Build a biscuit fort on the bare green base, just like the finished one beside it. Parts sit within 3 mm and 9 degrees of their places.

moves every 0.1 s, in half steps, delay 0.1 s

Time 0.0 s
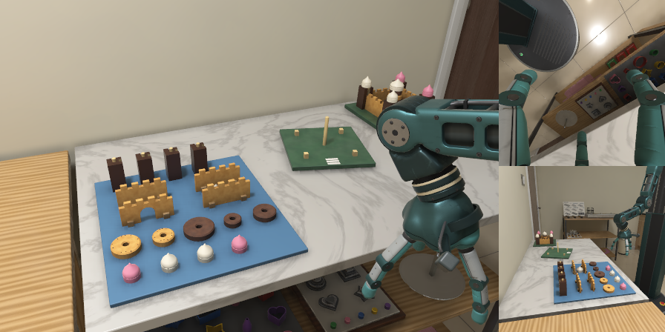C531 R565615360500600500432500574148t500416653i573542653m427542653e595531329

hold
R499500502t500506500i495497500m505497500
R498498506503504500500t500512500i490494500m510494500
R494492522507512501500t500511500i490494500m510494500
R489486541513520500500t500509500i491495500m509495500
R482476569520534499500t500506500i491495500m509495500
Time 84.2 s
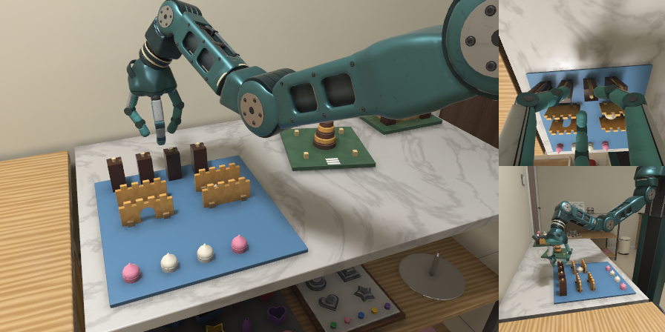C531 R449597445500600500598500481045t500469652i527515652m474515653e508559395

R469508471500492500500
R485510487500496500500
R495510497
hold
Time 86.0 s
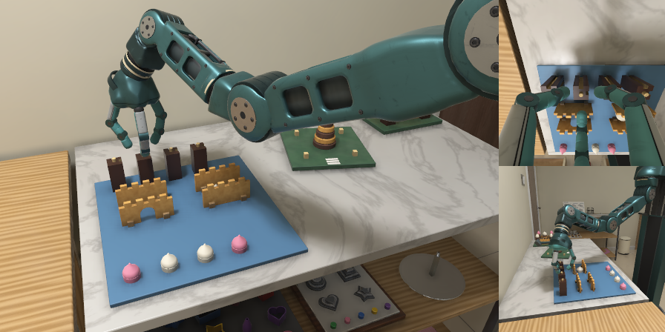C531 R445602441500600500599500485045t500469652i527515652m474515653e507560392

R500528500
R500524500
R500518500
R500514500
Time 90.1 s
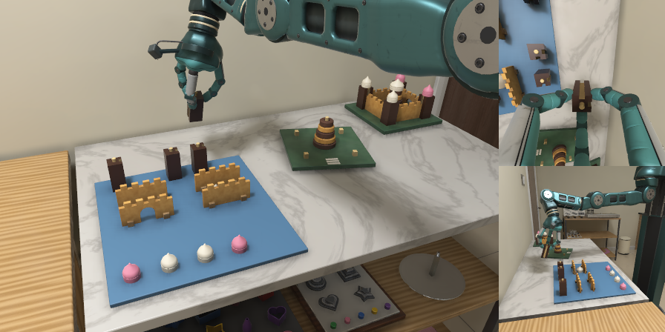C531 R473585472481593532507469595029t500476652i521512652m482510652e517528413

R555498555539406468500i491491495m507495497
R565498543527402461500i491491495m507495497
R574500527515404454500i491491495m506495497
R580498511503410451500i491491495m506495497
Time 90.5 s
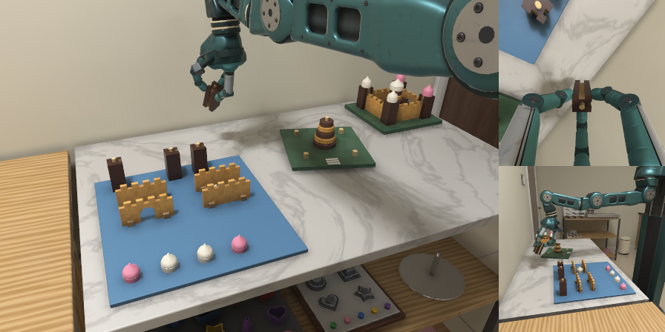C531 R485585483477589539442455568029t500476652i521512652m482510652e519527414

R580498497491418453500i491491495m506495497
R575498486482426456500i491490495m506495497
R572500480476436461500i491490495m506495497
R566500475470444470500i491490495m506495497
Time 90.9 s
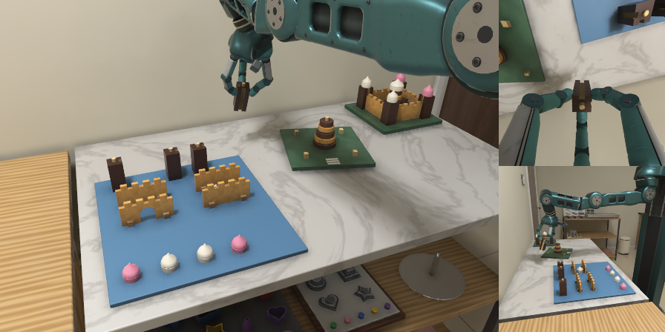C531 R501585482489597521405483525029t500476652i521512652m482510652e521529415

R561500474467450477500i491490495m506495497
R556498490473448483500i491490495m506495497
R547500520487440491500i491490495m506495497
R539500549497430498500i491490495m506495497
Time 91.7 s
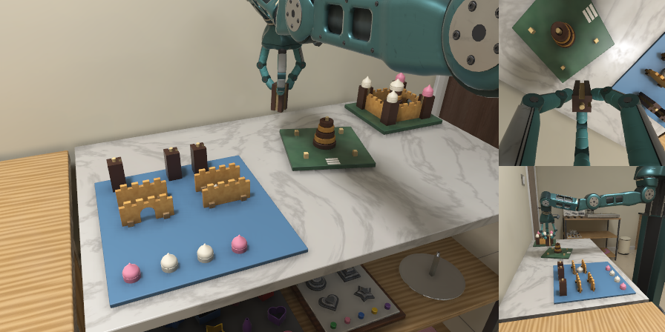C531 R521586489500600498418499442029t500476652i521512652m482511652e531532418

R545534526502436501500i491490495m505496498
R540548516502446501500i491490495m505495498
R533556508502460501500i491490495m505495498
R521548505502472501500i491490495m505495498
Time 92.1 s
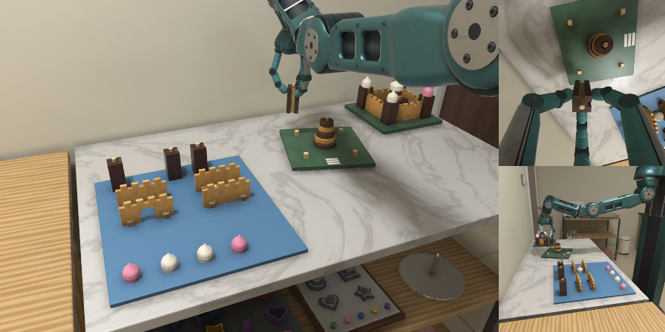C531 R530593495500600499449499414029t500476652i521512652m482511652e539547417

R512534501500484500500i491490495m505495497
R504516501i491489495m505495497
Ri491489495m505495497
R500500500503500499500i491489495m505496498
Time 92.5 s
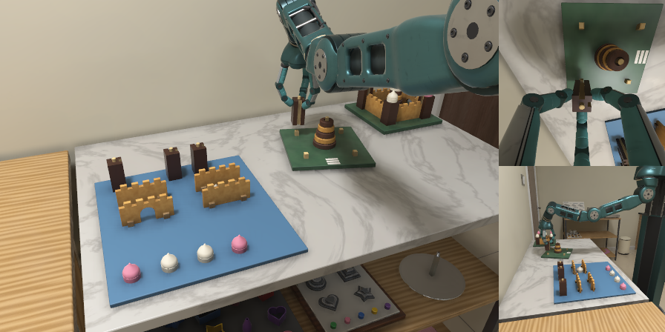C531 R532599495500600499458499409029t500476652i521512652m482510652e540550416

Ri491489495m505496498
R500500500500500500500i491489495m505496498
Ri491489495m505495498
Ri491489495m505495498
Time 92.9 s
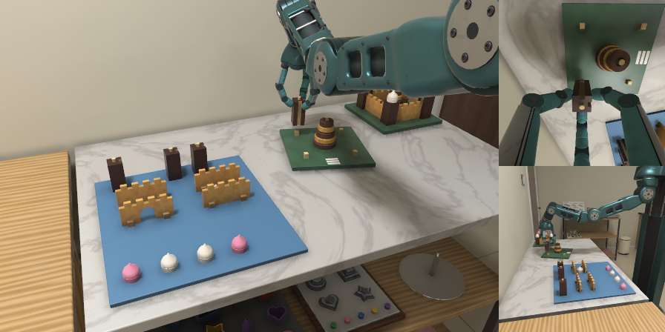C531 R532599495501600500458500409029t500476652i521512652m482511652e540551416

Ri491489495m505495497
Ri491489495m505495497
R498500499i491489495m505495497
R498508499502500501500i491489495m504495498
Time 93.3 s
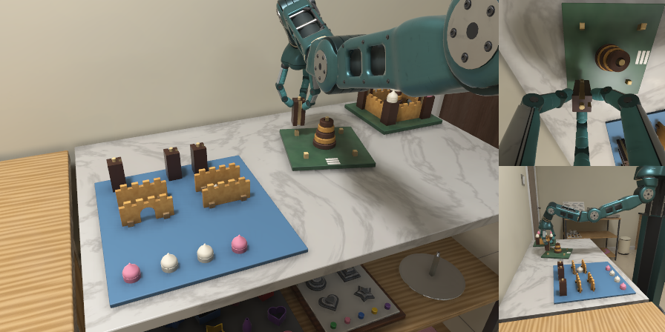C531 R533599495500600500458500409029t500476652i521512652m482511652e540551416

R498516499502498501500i491489495m504495498
R501524498i491489495m504495498
R501524498i491489495m504495498
R500522500i491490495m504495498
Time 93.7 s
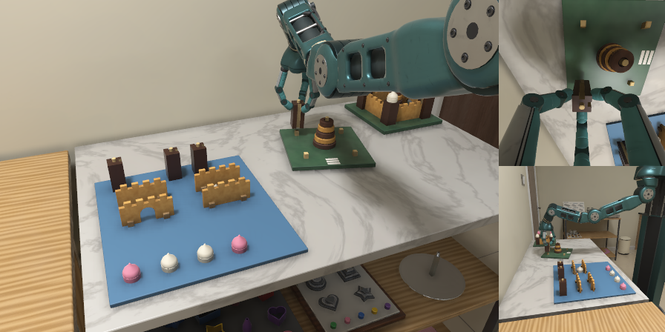C531 R532603495500600500459500409029t500476652i521512652m482511652e541553415

R499516502i491490495m504495498
R500516500i491490495m504495498
R500514500i491490495m504495498
R500512500i491490495m504495498
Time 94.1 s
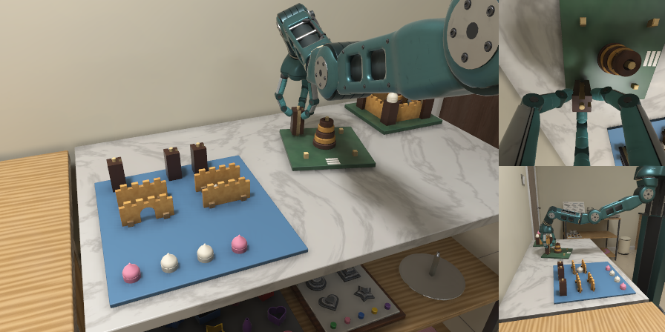C531 R532607495500600500459500409029t500476652i521512652m482511652e541553415

R500506500i491490495m504495498
Ri491490495m504495497
R500500500i491490495m504495497
Ri491490495m504495498
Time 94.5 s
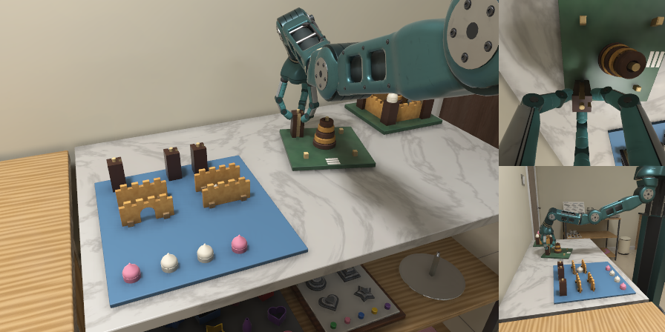C531 R532608495500600500459500409029t500476652i521512652m482511652e541553415

Ri491490495m504495498
Rt500505498i495494497m502497499
Rt500501500i499499500m501499500
Rt500499500i501500500m499500500
Rt500499500i501501500m499501500
Rt500498500i501501500m498501500
Rt500498500i502501500m497502500
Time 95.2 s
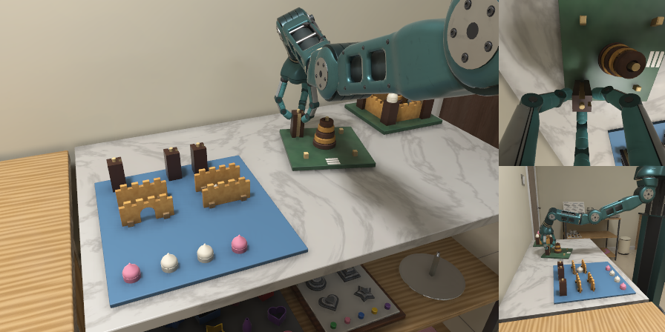C531 R532608495500600500459500409033t500474652i523513652m480511652e541553415

Rt500495500i504502500m494503500
Rt500496500m494503500
hold
hold
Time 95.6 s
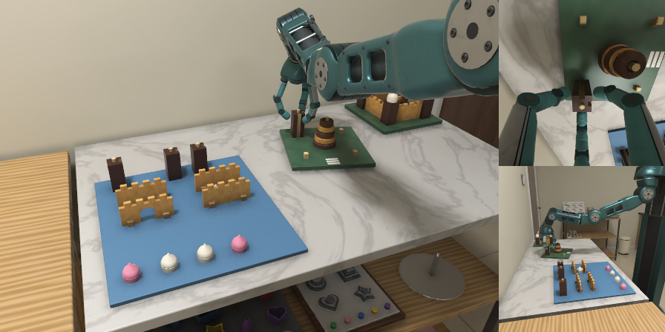C531 R532608495500600500459500409044t500469652i526515652m474515652e541553415

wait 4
R500498500
R500492500
R498480499
R498462499
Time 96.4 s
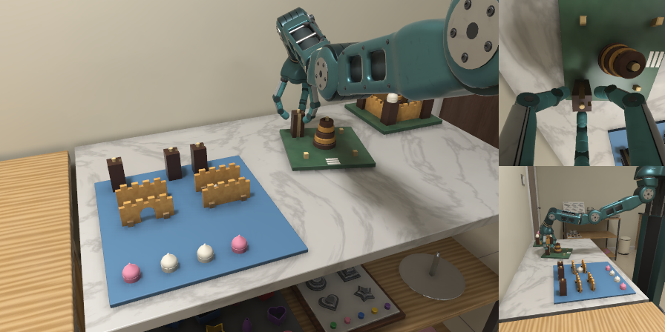C531 R532607495500600500459500409045t500469652i527515652m474515652e541553415

R495454497
R485460494
R466476489500496500500
R439490480501494498500
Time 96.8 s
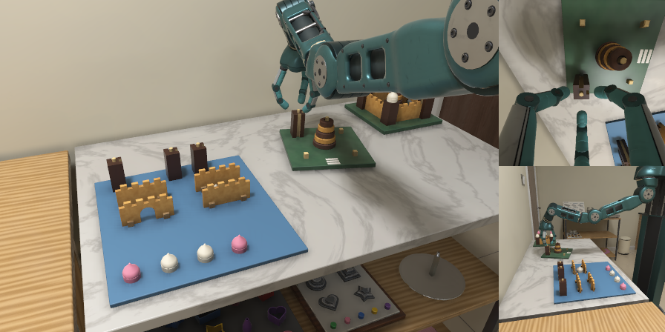C531 R530599494500600501459500409045t500469652i527515652m474515652e539552415

R412498466500492500500
R390502455500490500500
R379502446500488500500
R376502436498488499500
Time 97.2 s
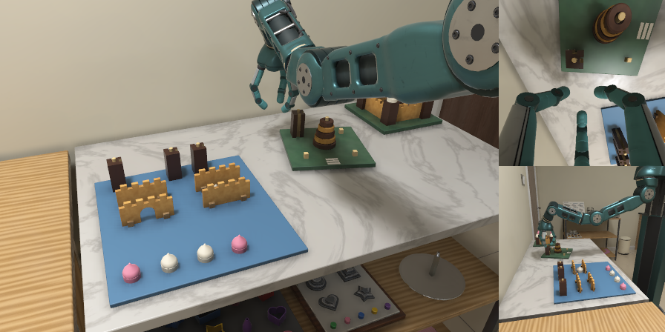C531 R512598487500600501465501406045t500469652i527515652m474515652e528556409

R378500430498488499500
R385500428500488500500
R388500423500488500500
R392500418499488502500
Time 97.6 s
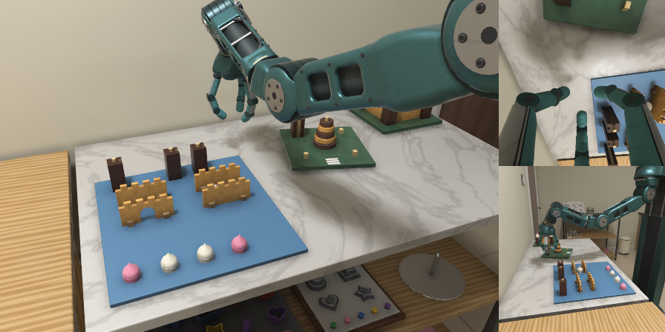C531 R487598473500600501473501404045t500469652i527515652m474515652e516559401

R397500414499488502500
R407502413498488499500
R419502420498490499500
R436500434500492500500
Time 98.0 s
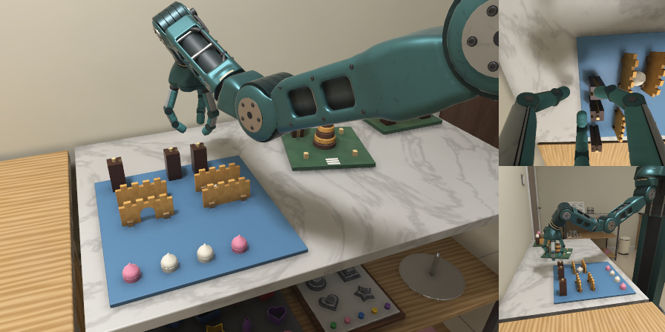C531 R467599455501600501482501402045t500469652i527515652m474515652e506560391

R457502453499494502500
R477504474
R491506489
hold
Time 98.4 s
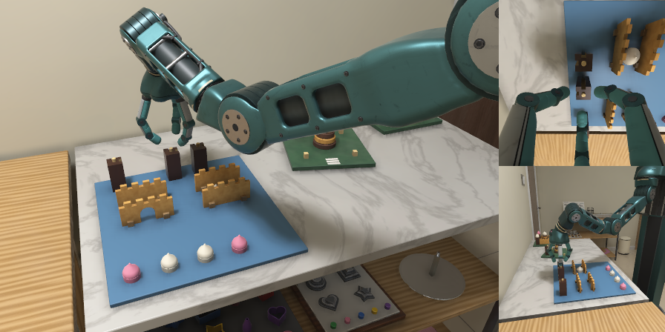C531 R459599447500600501485501401045t500469652i527515652m474515652e503561387

hold
hold
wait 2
R500502500
R500508500
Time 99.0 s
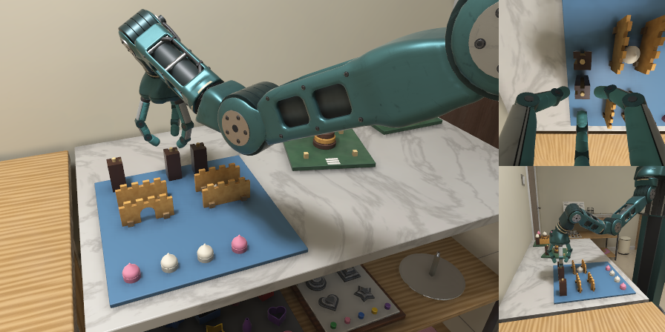C531 R459599447500600500485500401045t500469652i527515652m474515652e503561387

R501518498
R501526498
R501530498
R500528500
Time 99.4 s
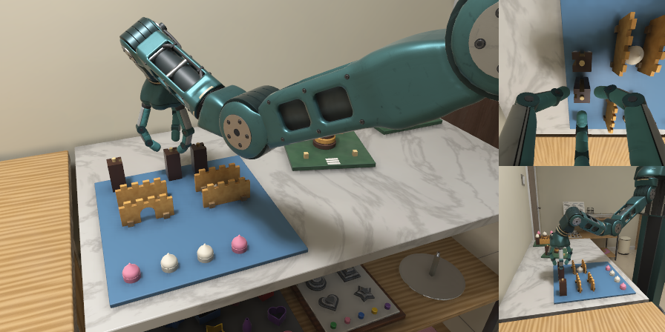C531 R459604446500600500485500401045t500469652i527515652m474515652e504563387

R500524500
R500520500
R500514500
R500508500
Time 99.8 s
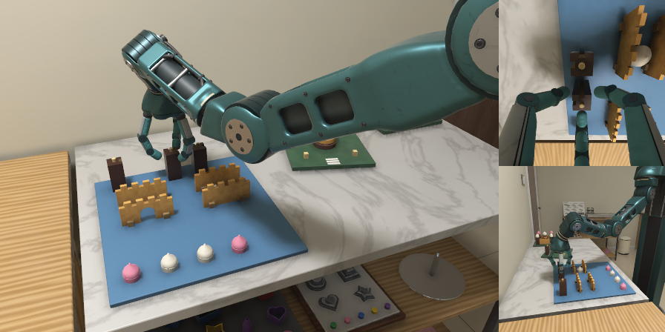C531 R459608446500600500485500401045t500469652i527515652m474515652e505564386

R500504500
hold
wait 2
Rt500505500i496498500m504498500
hold
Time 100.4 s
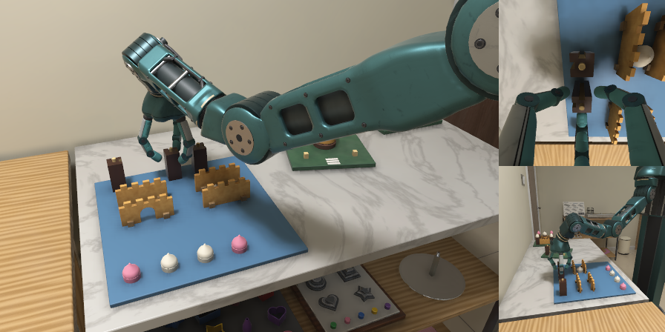C531 R459609446500600500485500401044t500469652i527515652m474515652e505565386

Rt500505500i496498500m504498500
Rt500505500i496497500m504498500
Rt500505500i496497500m504498500
Rt500500499i499500500m504498500
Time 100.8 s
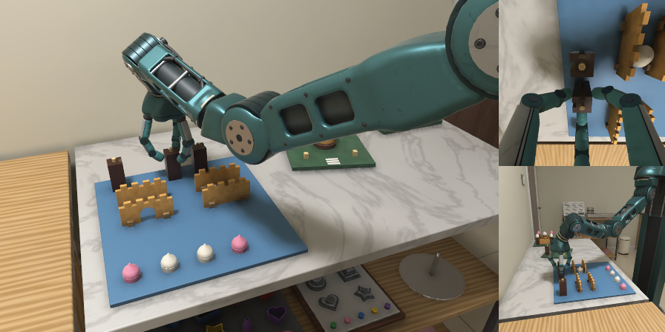C531 R459609446500600500485500401034t500475653i523513653m479512652e505564386

Rt500499499m502499500
Rt500505498i494497497m504498498
Rt500510498i490494496m507496497
Rt500509498
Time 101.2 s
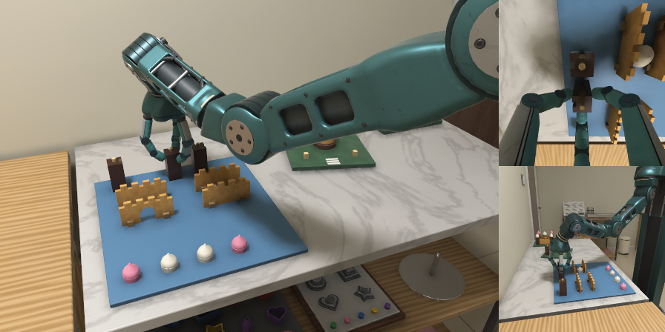C531 R459609446500600500485500401031t500476652i522513652m481511652e505565386

R500496500
R500492500
R500480500
R500460500
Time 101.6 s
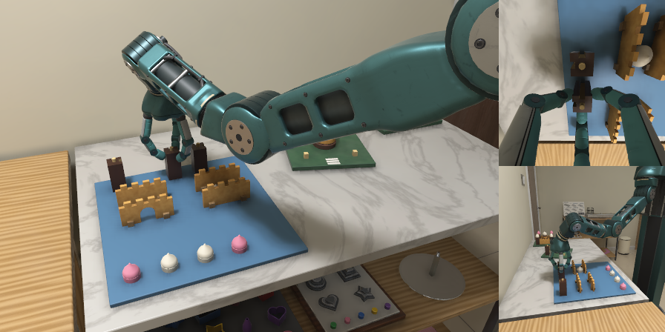C531 R459607446500600500485500401030t500477653i522513652m481511652e505564386

R502438501500502500500
R505420503500508500500
R513414509500518500500t500509497i490493496m507496497
R522420518500532500500t500510496i489492495m508495496
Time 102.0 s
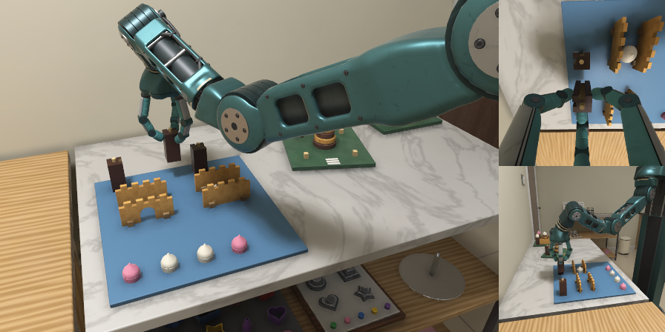C531 R460593447500600501479501402030t500477653i522513652m481511652e502559389

R532440524498548499500i488492495
R543460532498566499500i488492495
R554480538498580499500i489492495
R564492537500590500500i489492495
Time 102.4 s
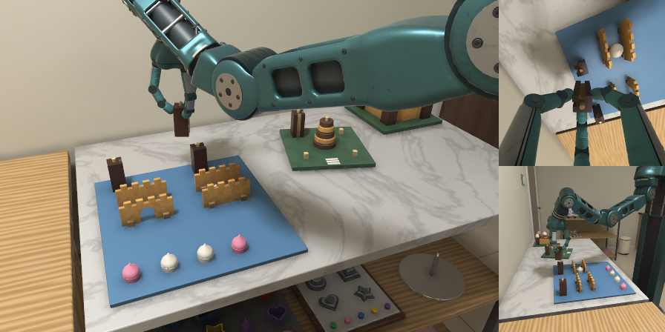C531 R468584453500600500440500420029t500477653i521512652m482511652e502547395

R566498541503592502500i489492495
R565500550507590505500i489492495
R562498562512584511500i489491495
R560498568517580517500i489491495
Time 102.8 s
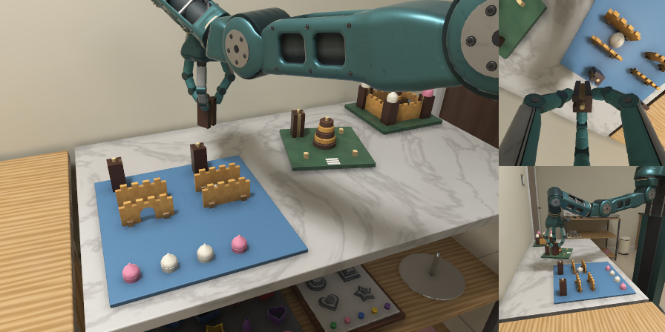C531 R481583463497600505404499471029t500477653i521512652m482511652e507535404

R558500574523578523500i489491495
R557500579524580529500i489491495
R557500579524584536500i489491495
R559500577520592541500i489491495
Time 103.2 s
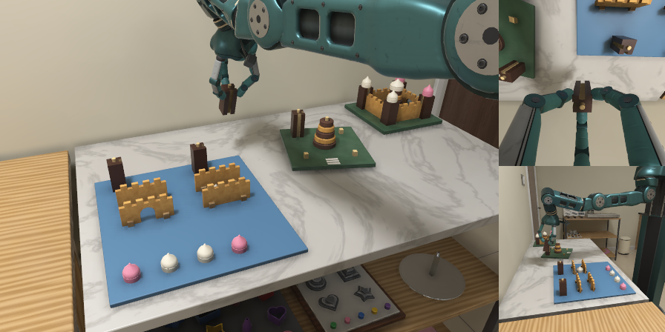C531 R493583480486596525405479525029t500477653i521512652m482511652e517530412

R553502564516588540500i489491495
R543498544509574533500i489491495
R534500528503562527500i489491495
R529498525502558526500i489491495
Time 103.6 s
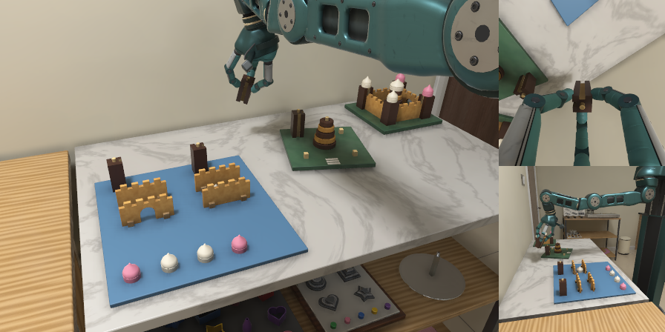C531 R502583490482589541439457567029t500477653i521512652m482511652e526529417

R532500520497558525500i489490495
R534500514493560524500i489490495
R536498511491560523500i489490495
R536500508490560525500i489490495
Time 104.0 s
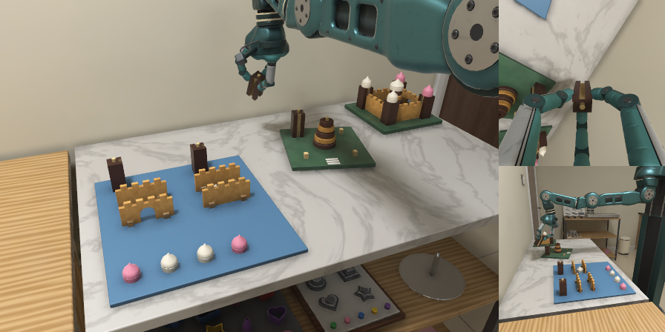C531 R509583494485588545480453586029t500477653i521512653m482511652e533529420

R538500505488560524500i489490495
R540498501485558519500i489490494m507496497
R541500497481554516500i489490494
R542498495480554518500i489490494
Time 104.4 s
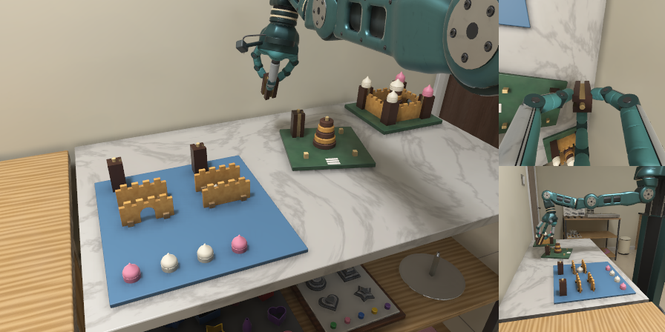C531 R517583494491591541523462590029t500477653i521512653m482511652e540529422

R548498494481566524500i490490495
R559498495478586531500i490490495
R574500488474594531500i490490495
R587496480467590526500i490490495
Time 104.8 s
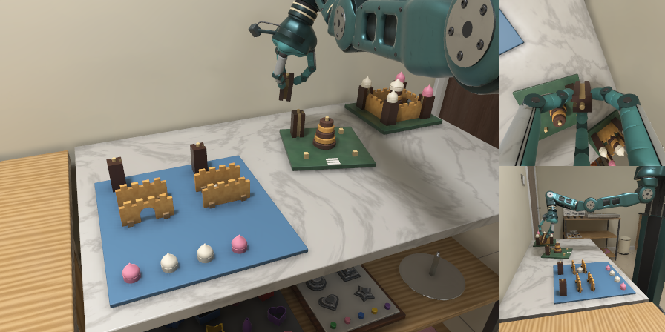C531 R528583492493595531573484566029t500477653i521512653m482511652e551538422

R592496469467584519500i490490495
R592494459470580516500i490490494m506496497
R589504449475578512500i490490495
R587514438478578507500i490490495
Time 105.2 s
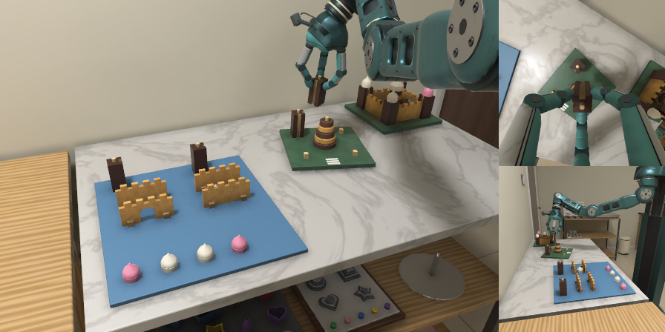C531 R547583484494599514598504517029t500477653i521512653m481511652e564551418

R581534429477572501500i490490495
R570552427478564497500i490490495
R555562441482552495500i490490495
R538560463491540496500i490490495
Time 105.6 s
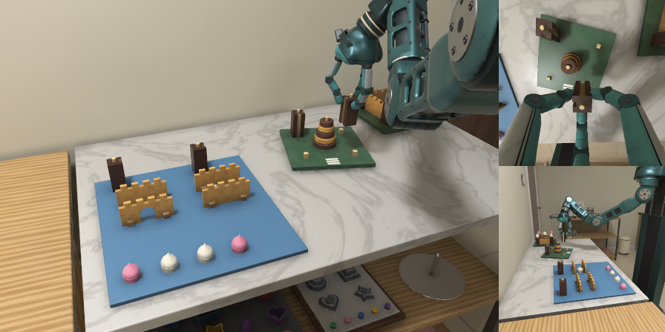C531 R562592470498600502596502471029t500477653i521512653m481511652e570568408

R523546484497528498500i490490495
R511528495498516499500i490490495
R504512501i490490495m506496498
Ri490489495m506496498
